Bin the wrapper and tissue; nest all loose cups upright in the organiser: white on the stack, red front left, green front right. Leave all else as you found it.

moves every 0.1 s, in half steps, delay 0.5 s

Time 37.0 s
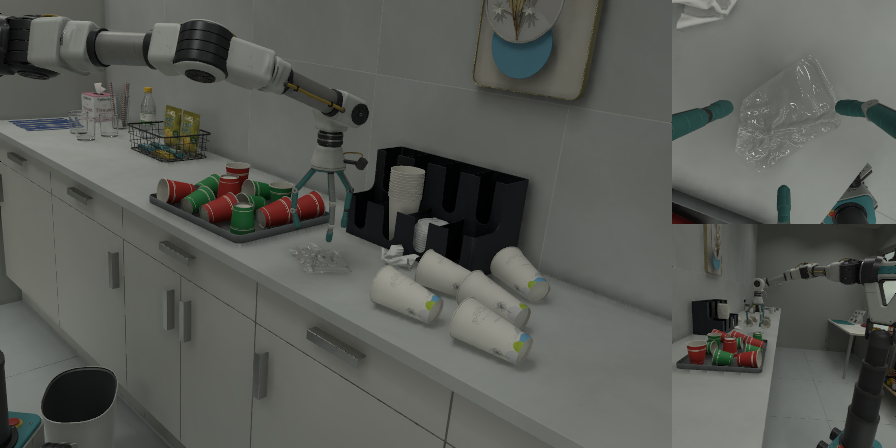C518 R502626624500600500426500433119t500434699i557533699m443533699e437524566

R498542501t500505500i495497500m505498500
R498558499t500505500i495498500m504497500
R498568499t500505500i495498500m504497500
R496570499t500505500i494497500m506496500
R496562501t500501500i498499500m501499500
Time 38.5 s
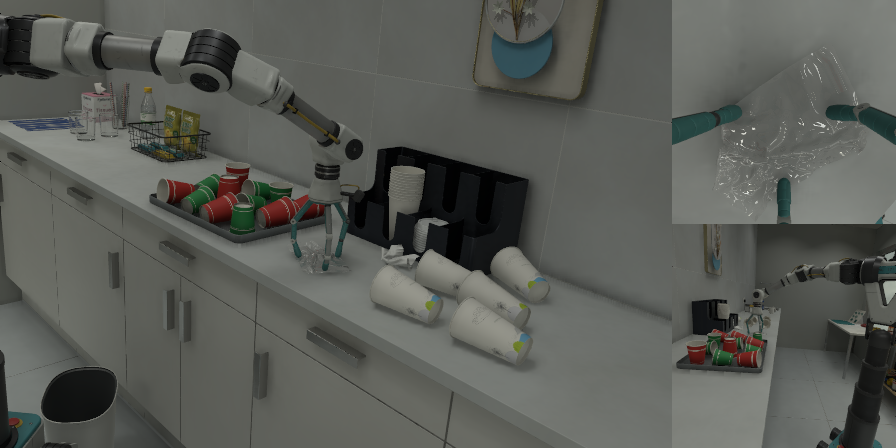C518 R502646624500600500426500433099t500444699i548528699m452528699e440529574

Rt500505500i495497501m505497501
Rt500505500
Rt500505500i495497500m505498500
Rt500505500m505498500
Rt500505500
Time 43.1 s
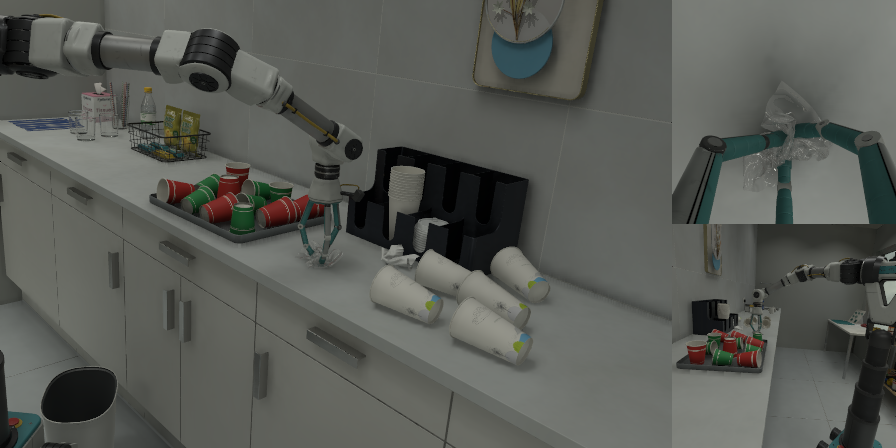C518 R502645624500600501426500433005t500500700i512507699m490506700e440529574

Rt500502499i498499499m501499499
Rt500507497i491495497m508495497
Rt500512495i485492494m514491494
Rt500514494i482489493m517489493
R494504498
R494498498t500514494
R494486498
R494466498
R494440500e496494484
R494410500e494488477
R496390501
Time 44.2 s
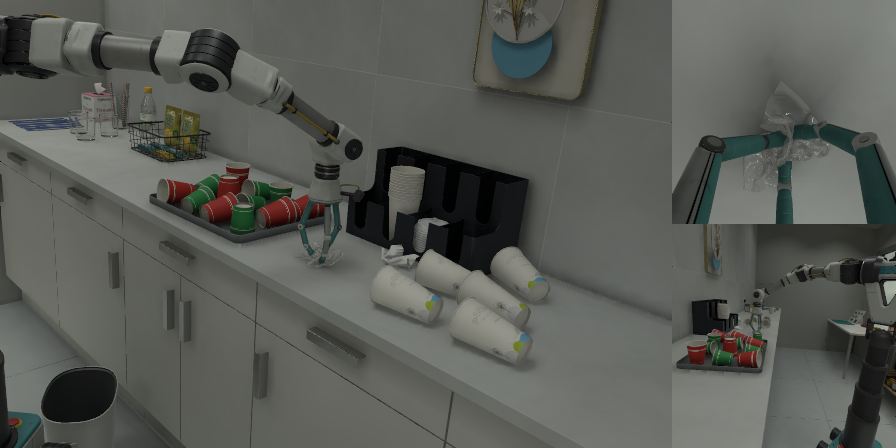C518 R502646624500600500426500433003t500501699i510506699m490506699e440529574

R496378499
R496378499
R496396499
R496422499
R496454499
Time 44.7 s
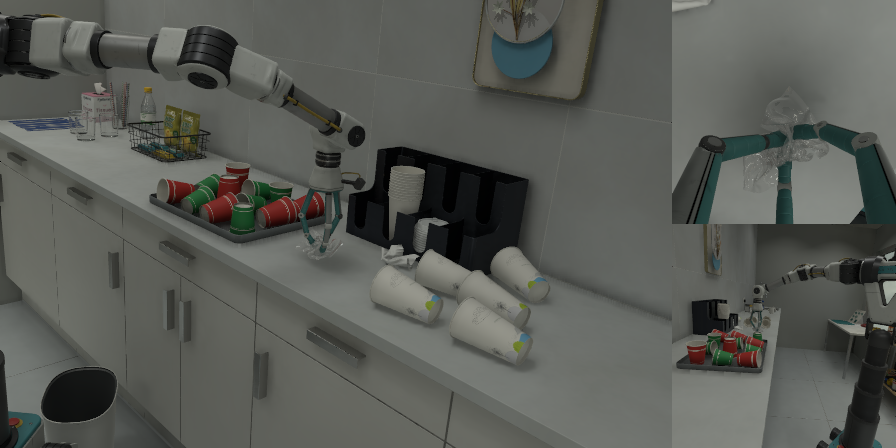C518 R502636624500600500426500433003t500501699i510506699m490506699e439527570

hold
hold
hold
hold
R484496506500498500500
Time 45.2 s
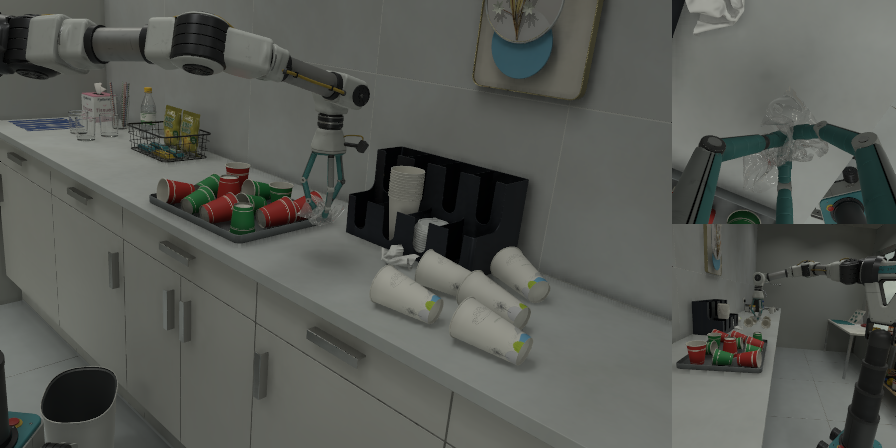C518 R501615624500600500426500433003t500501699i510506699m490506699e436520564

R467492511500496500500e497504495
R439486524502494499500e494500484
R411480534502490499500e489494474
R382474546504486499500e484484468
R356470555504482499500e484486468
R339468563504480499500
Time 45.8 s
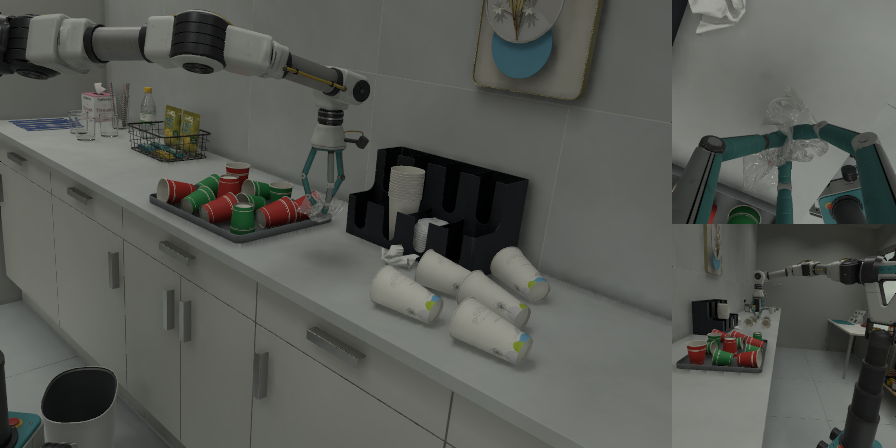C518 R501614624500600500426500433003t500501699i510506699m490506699e436520564

R328466566504480499500
R323464568504478499500e495490494
R321464570506478500500e501498504
R319466569506478500500e508504517
R319468569506478500500e515508527
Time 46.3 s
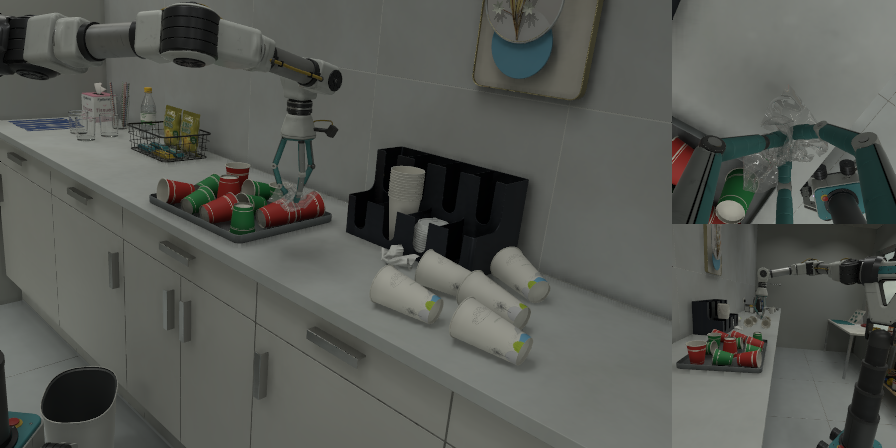C518 R480610633501600502432503426003t500501699i510506699m490506699e433517557

R319474567504478499500e524512547
R320482565504478499500e530522567
R316494564504478499500e536526584
R315504560504476499500e538536605
R313514559504476499500e538548630
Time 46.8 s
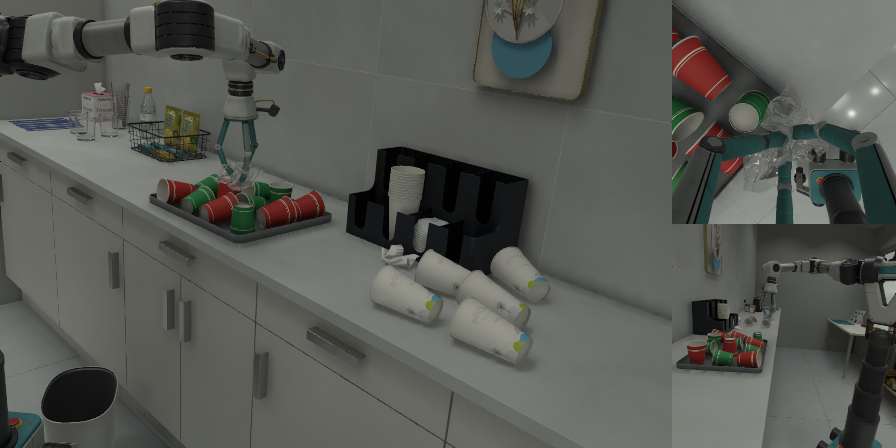C518 R445603647503600506444507417003t500501699i510506699m490506699e431514555

R314522557504476499500e536566653
R312528557505478497500
R314532555505478497500
R319540553506478495500
R328550551505478497500
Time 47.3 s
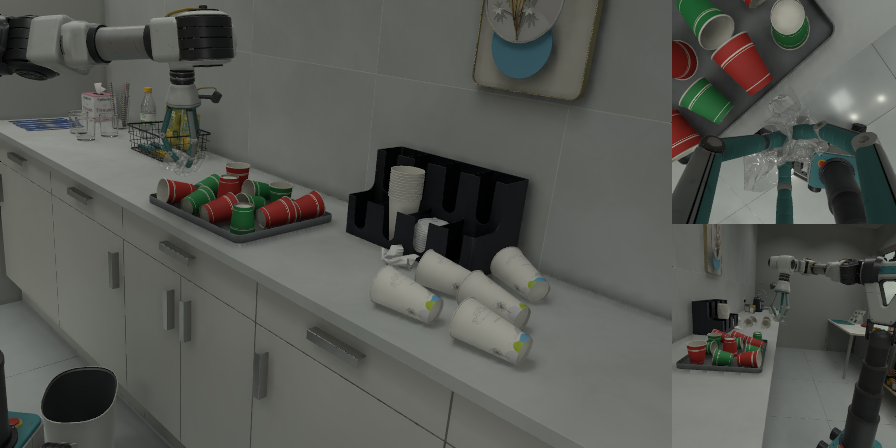C518 R408601661503599510458510410003t500501699i510506699m490506699e437518569

R344570547505478497500
R362592544505478497500
R386618541507478496500
R405640539507478496500e438584582
R422658537507478496500e443580558
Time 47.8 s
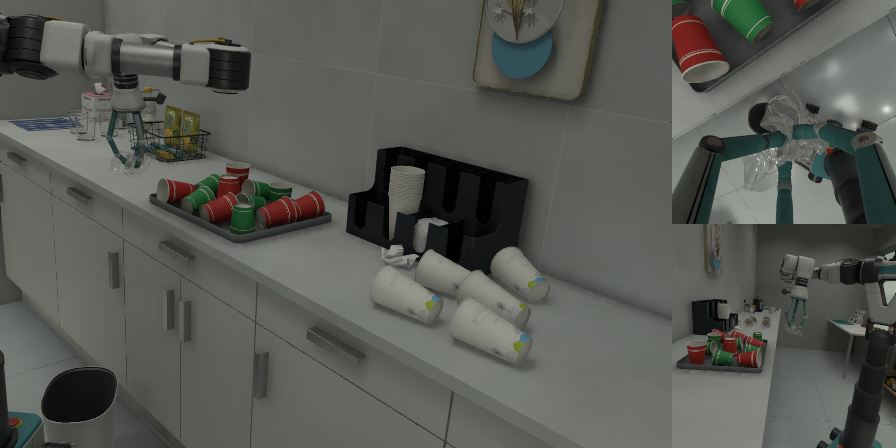C518 R371608673504599513473514405003t500501699i510506699m490506699e441535609

R433668536506478495500
R437676536506476495500
R440678534506476495500
R440680534506478495500
R442680535506478495500e426584524
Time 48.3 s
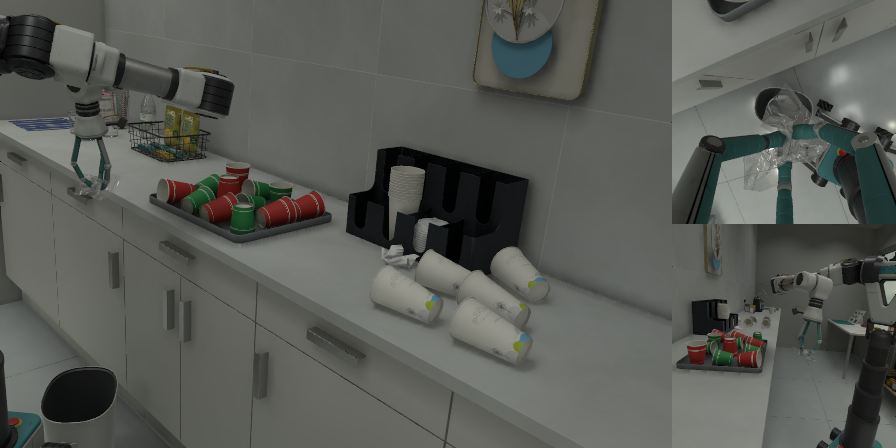C518 R346630683504598517489518402003t500501699i510506699m490507699e428555641

R442680535506478495500e420582522
R444678533506480493500e417578519
R450674529506482495500e414578510
R460672523506484495500e413576503
R470668518505488497500e418572496
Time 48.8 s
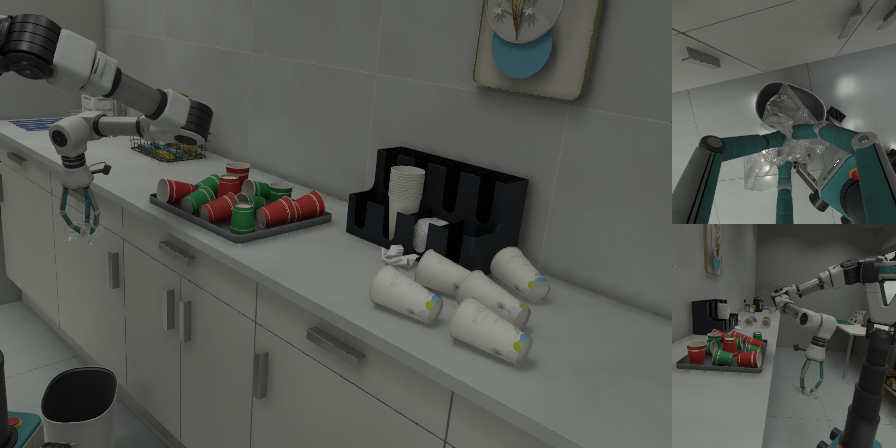C518 R334667691505598520505520402003t500501699i510505699m490507699e414573650

R480666513504492499500e417568490
R488662507
R493658502502498501500
R496652499
R498644499
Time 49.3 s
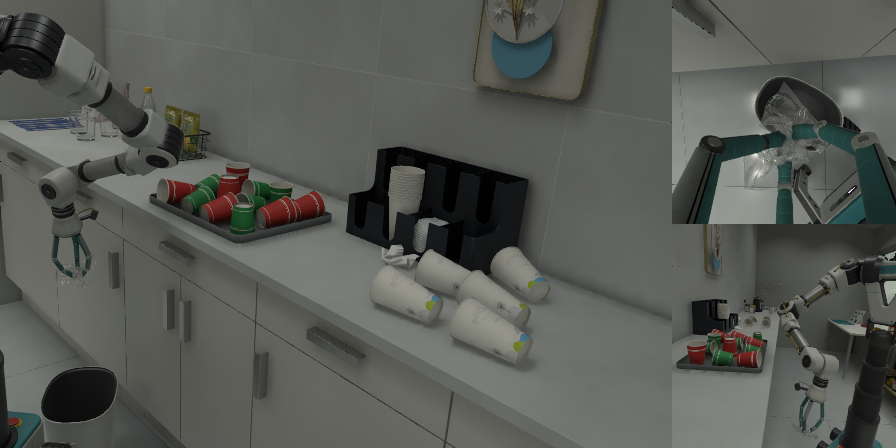C518 R324704698506597524519522404003t500501699i510505699m490507699e396590655

R501628498
R501608498
R501580498
R500556500i482490493m516490493
R500530500t500504497i490495496m509494496
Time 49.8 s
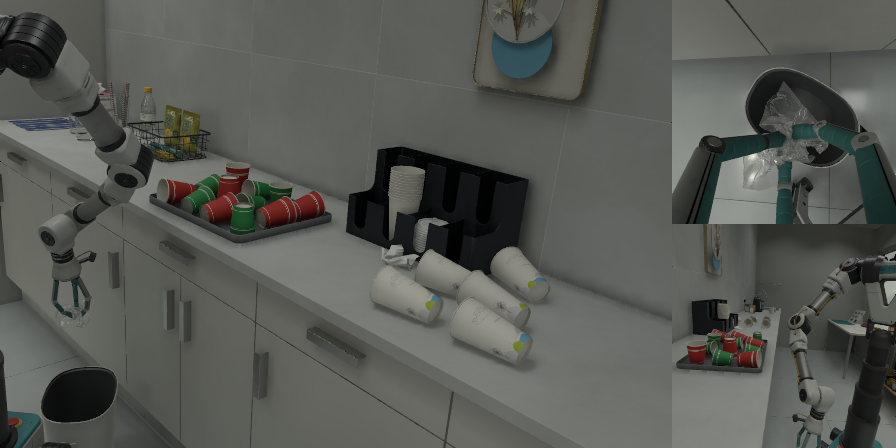C518 R321737699505597525521523405003t500501699i510505699m490507699e377603652

Rt500486500i503502499m496501499
Rt500474500i512508500m487507500
Rt500473501i514510501m485509501
Rt500485500m489506501
Rt500496501m497502501
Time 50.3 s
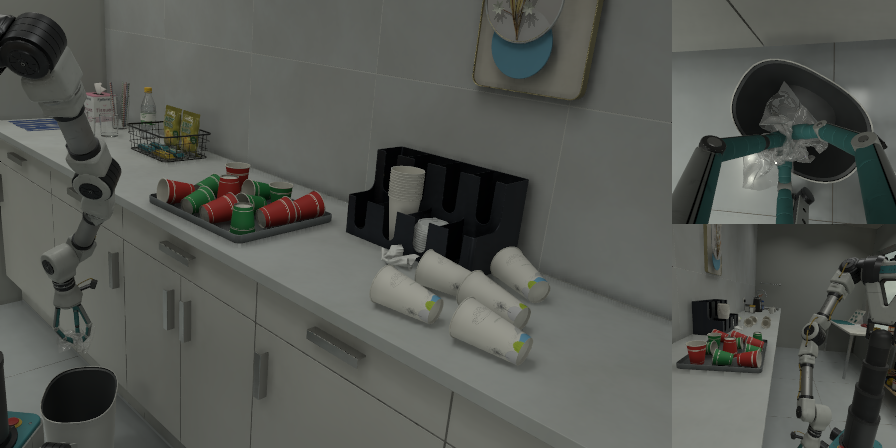C518 R321756699505597525521523405003t500501699i510505699m490507699e357612648

Ri501500500
Rt500501500
hold
hold
hold
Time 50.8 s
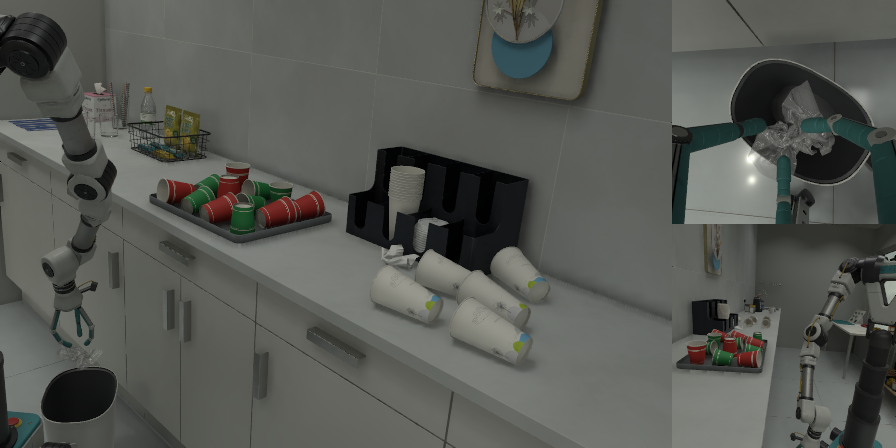C518 R321757699505597525521524405043t500472699i524514699m476513699e355612647

R501498498
R503498497
hold
hold
hold
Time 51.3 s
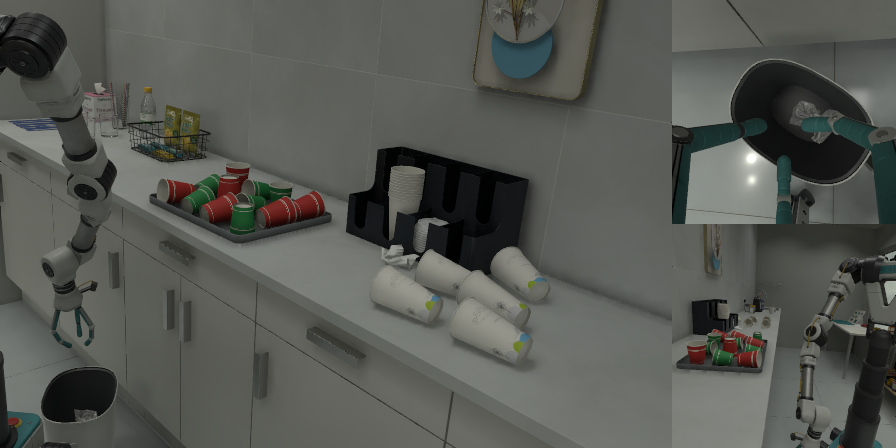C518 R321757699505597525521524405042t500473699i524513699m477514700e355612647

hold
hold
hold
hold
R498482499501500498500
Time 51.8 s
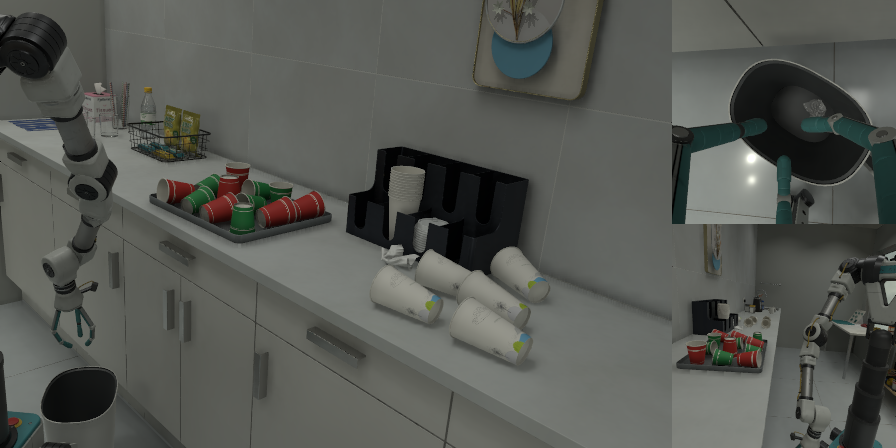C518 R322757699505597525521524405042t500473699i524513699m477514700e355613647

R498464499499500498500
R498432499498502493500
R498406499494502492500
R498372501493504488500
R498350499491504487500e583442544
R498336499492504485500e578436546
R501332496493504488500e572434544
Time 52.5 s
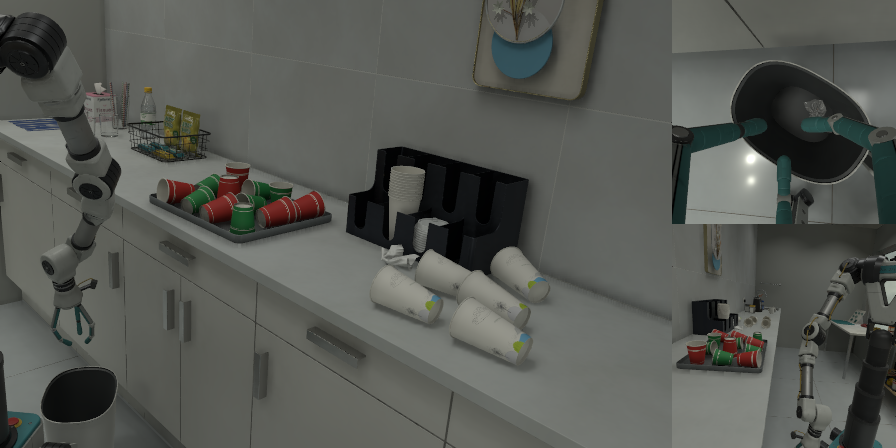C518 R322754699506597525521523405042t500473699i524513699m477514700e358612648

R506330493493504489500
R514330489494502492500
R520330487
R525330485
R528328483
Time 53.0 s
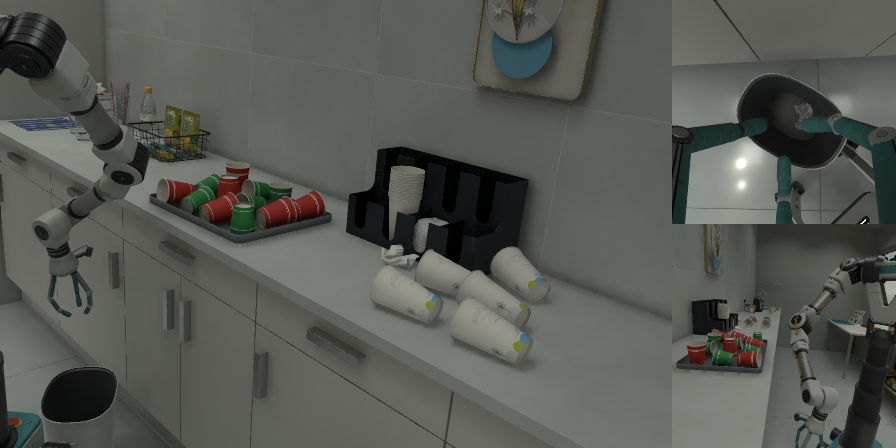C518 R322728699514597521521518404042t500473699i524513699m477514700e374603655

R530328484
R530330484e564420511
R530330484
R529332481
R529332481
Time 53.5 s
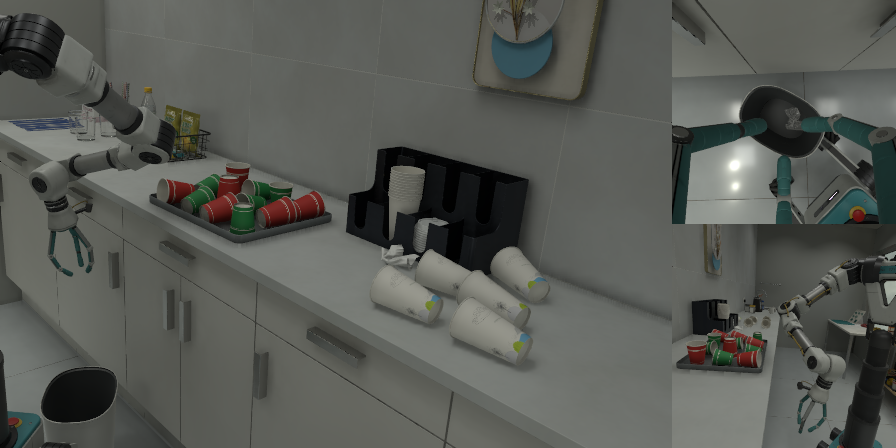C518 R326693697518597518520514403042t500473699i524513699m477514700e390589660

R529330481
R530330484
R530332484
R528338483
R524356484e529418500
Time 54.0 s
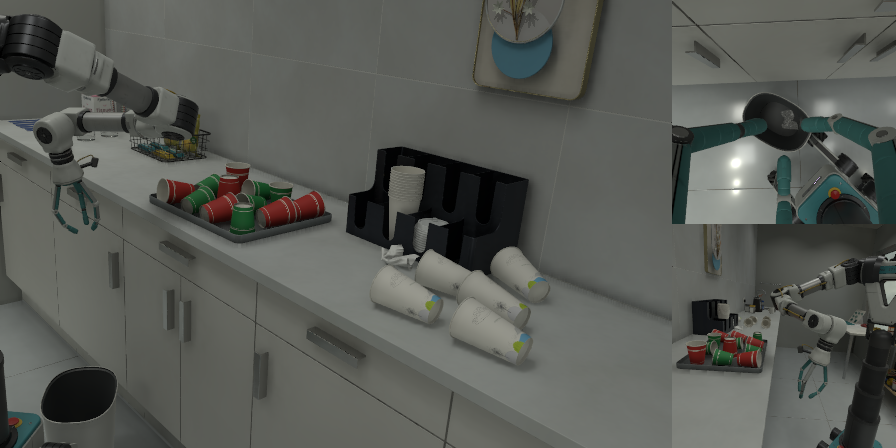C518 R332659694518597518520514403042t500473699i524513699m477514700e403573662

R520380487e522410502
R514414489e518422501
R509444492e511442499
R502470494e509468497
hold
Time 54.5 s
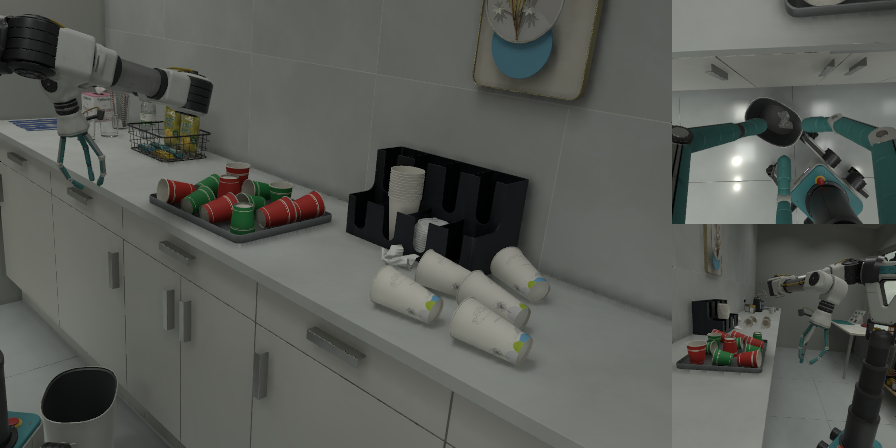C518 R339625691518597518520514403042t500473699i524513699m477514700e412558661

hold
hold
R499498498501500498500
hold
hold
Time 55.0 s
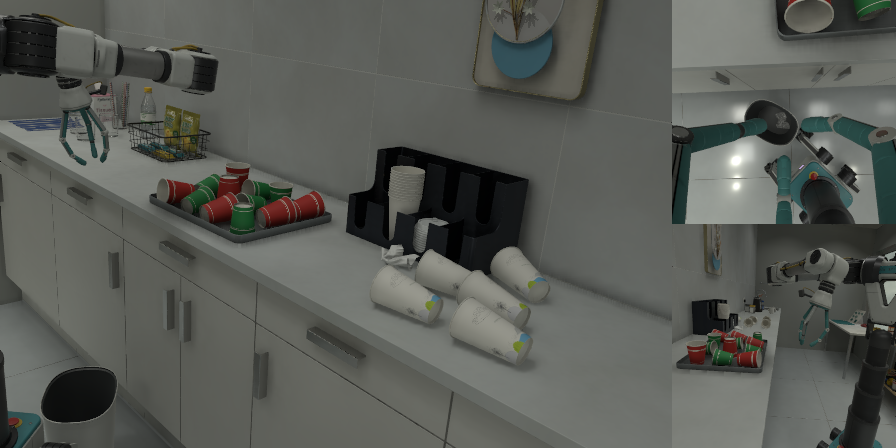C518 R342610689518597518520514403042t500473699i524513699m477514700e415544662

hold
R496498499
hold
B500493500
B500480500
B499464500
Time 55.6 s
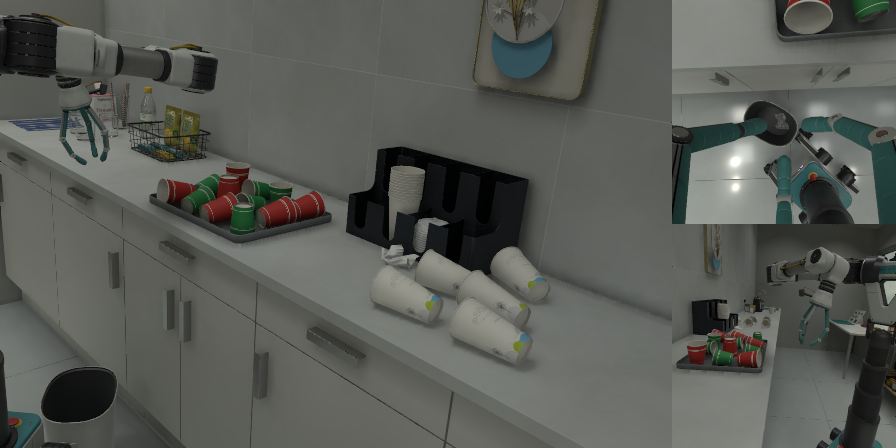C518 R342610689519597518521514403042t500473699i524513699m477514700e415543663

B499452500
B499444501
B500441501
B499444500
B499452500
B499463500
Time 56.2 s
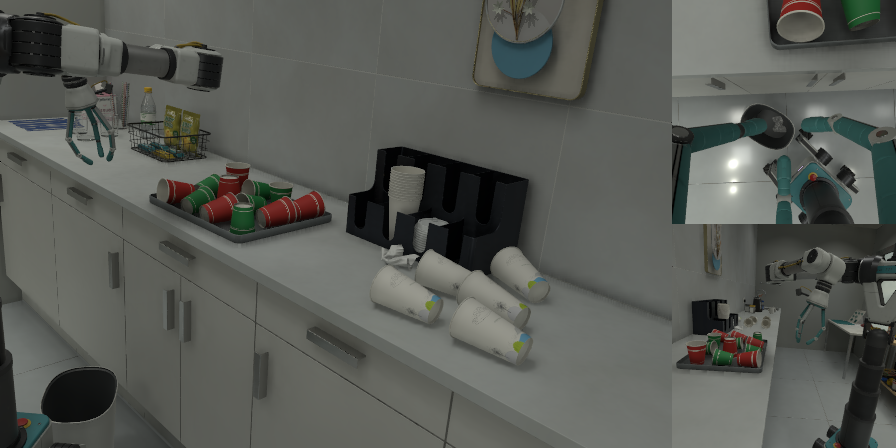C518 R348610689520596518521513403042t500473699i524513699m477514700e422543662

B500477500
hold
hold
hold
hold
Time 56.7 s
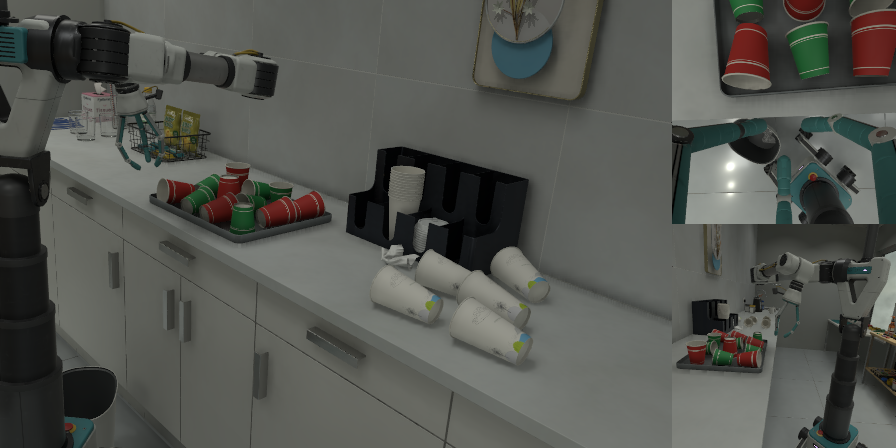C518 R381610688518597518520514403042t500473699i524513699m477514700e451543660

hold
hold
hold
hold
hold
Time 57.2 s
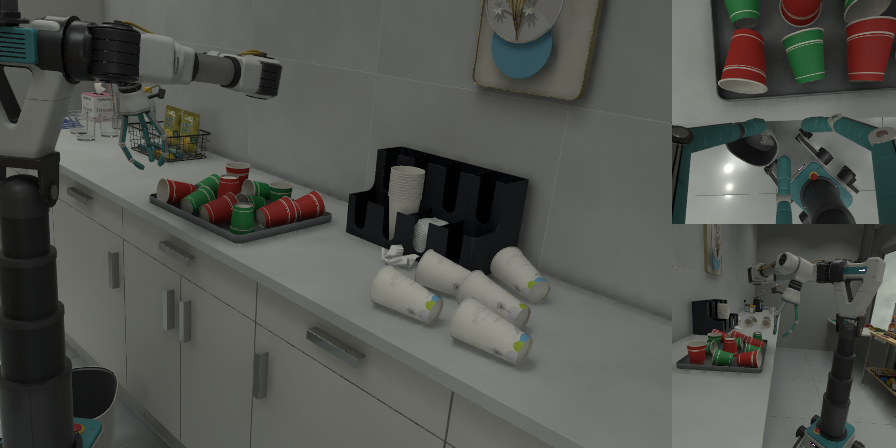C518 R381610688519596518521514403042t500473699i524513699m477514700e453543663

hold
R499498498
R512498493
R531500486t500497500i502502500m497501500
R564504475t500494500i505503500m495503500
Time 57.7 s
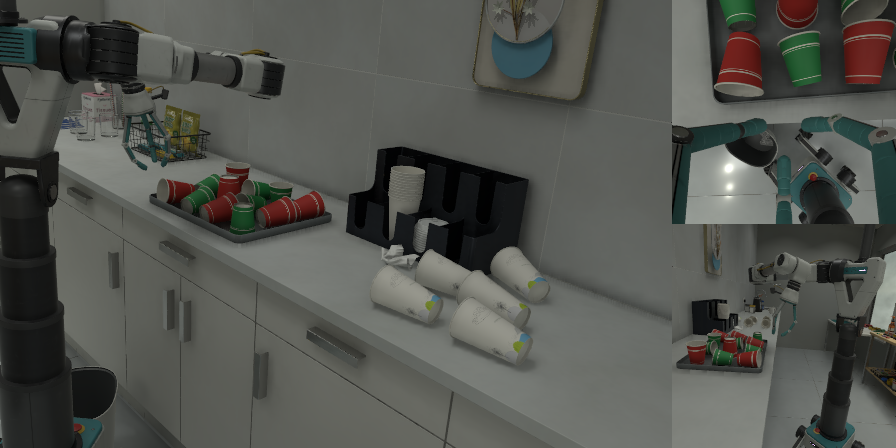C518 R383610687519597518521514403042t500473699i524513699m477514700e456543661

R596506466499500502500m495503500
R628510457
R649510448498500501500
R661512444498500501500
R665512443
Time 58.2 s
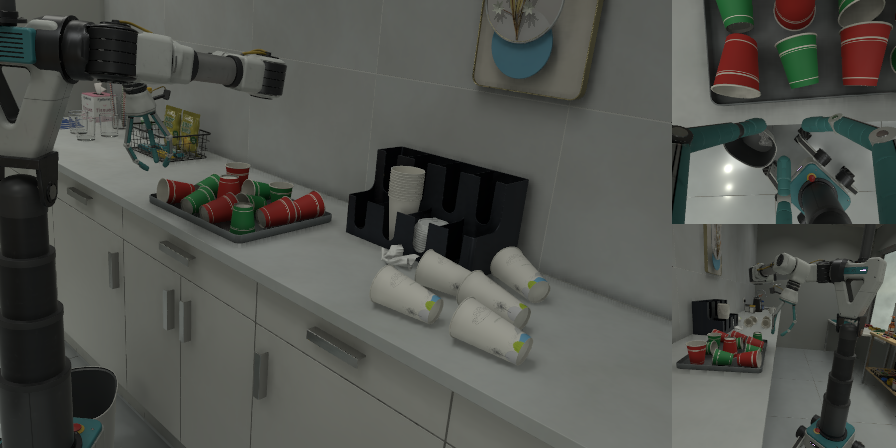C518 R386610687519597518521514403045t500471699i525514699m475514700e458543659

R667512443498498501500
R668512441
R667512443
R667512443498500501500e491448307
R667512443e477454331
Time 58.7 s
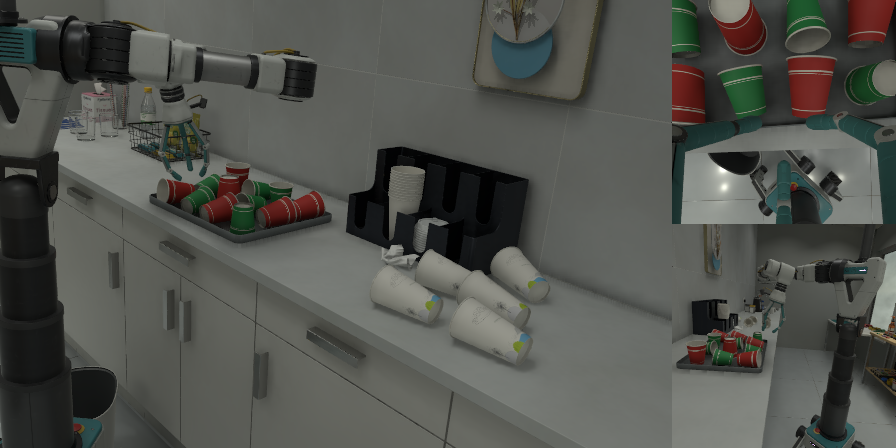C518 R413613678517597517521513403054t500467699i529516700m471517700e477539629

R667512443e470464349
R667512443499500502500
R667512443
R669512444498498501500e472478425
R669512444e477488443
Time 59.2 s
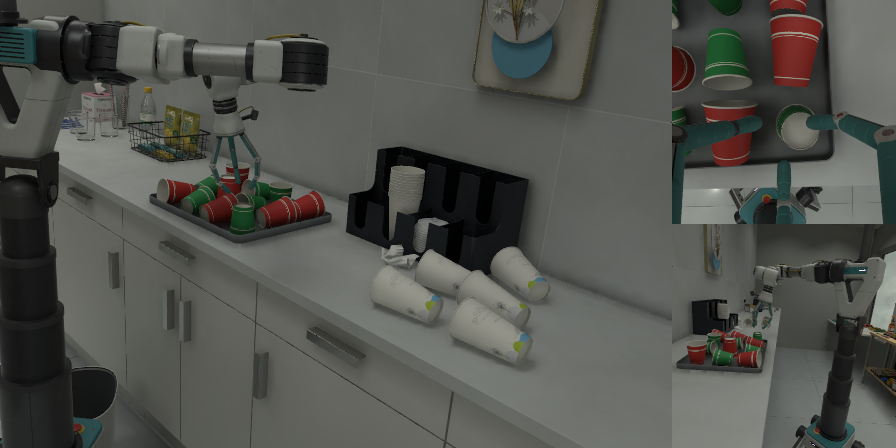C518 R448616666516597515521512403054t500467699i529516700m471517700e483528585

R669512444e483496459
R667512443498500499500e490504476
R667512443e497508491
R667512445498500499500e503518503
R668514446e509522517
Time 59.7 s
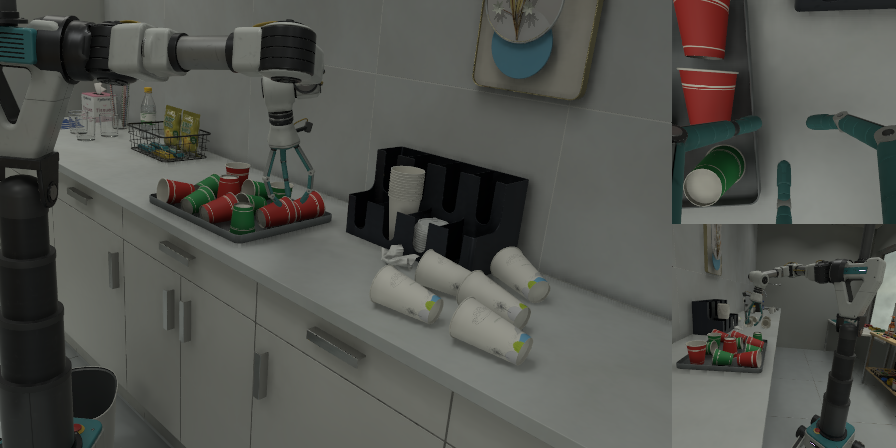C518 R483619655514598514521511403054t500467699i529516700m471517700e477521561

R666512447500498500500e516530530
R653512449498498499500e518528539
R634508456e518530543
R602506466498500499500
R569502477
